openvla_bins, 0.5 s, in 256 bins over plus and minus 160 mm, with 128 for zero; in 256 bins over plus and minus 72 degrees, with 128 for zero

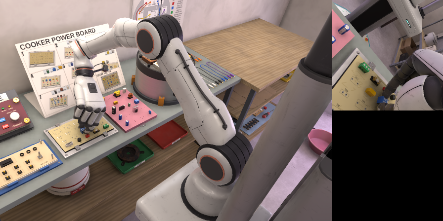R -313 64 1033, -42 83 36, 65 55 -53, 1, tips 20 51 176, 23 82 178, 10 64 89, -15 60 80, -31 59 72. Base. Camera 780, 15 -76 -64

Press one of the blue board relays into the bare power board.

129 125 125 128 128 128 0 127 117 131 126 139 131 128 128 128 128 129 127 128 128 128 128 128 128
